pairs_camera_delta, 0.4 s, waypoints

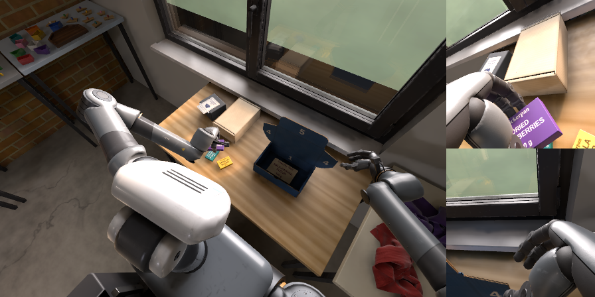R 476 48 770, -46 3 89, 75 -52 41, 40, tips 17 18 123, 26 75 124, 6 75 124, -15 75 121. L -37 -24 974, 7 52 85, -7 85 -52, 51, tips 17 -9 123, 26 -76 125, 6 -76 125, -15 -76 121. Base. Camera 1672, -7 -51 -85

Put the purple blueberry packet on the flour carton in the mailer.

R: position x=+0 y=+0 z=+0 grip=-1 thumb thumb_x=+0 thumb_y=+0 thumb_z=+0 index index_x=+0 index_y=+0 index_z=+0 middle middle_x=+0 middle_y=-1 middle_z=+0 ring ring_x=+0 ring_y=+0 ring_z=+0 | L: position x=+136 y=+39 z=-35 rotation rx=+1.2 ry=+7.0 rz=+11.1 grip=-14 thumb thumb_x=+0 thumb_y=-11 thumb_z=-1 index index_x=+0 index_y=+6 index_z=-1 middle middle_x=+0 middle_y=+4 middle_z=-1 ring ring_x=+0 ring_y=+2 ring_z=+1 | base forward=+0 left=+0 turn_left=+0.0
